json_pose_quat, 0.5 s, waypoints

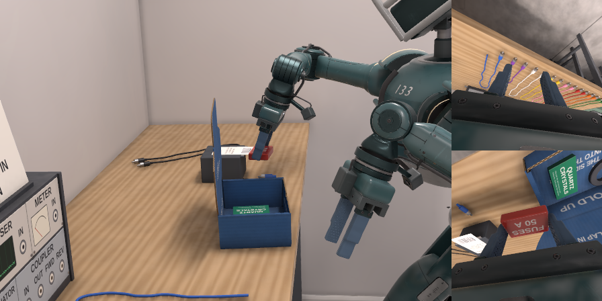R 413 -169 138, 33 -8 -94, 22 98 0, 69. L 297 421 152, 41 7 -91, -19 98 -1, 51. Base. Camera 419 1414 595, 5 -96 -28, -100 -4 -5
{"right": {"position": [0.413, -0.169, 0.138], "rotation": [0.172, 0.108, 0.979, -0.021], "gripper": 0.069}, "left": {"position": [0.297, 0.421, 0.152], "rotation": [0.213, -0.094, 0.972, 0.018], "gripper": 0.051}, "base": [0.000, 0.000, 0.000]}

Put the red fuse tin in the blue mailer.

{"right": {"position": [0.398, 0.001, 0.113], "rotation": [0.173, -0.008, 0.985, 0.003], "gripper": 0.063}, "left": {"rotation": [0.213, -0.094, 0.972, 0.017]}}
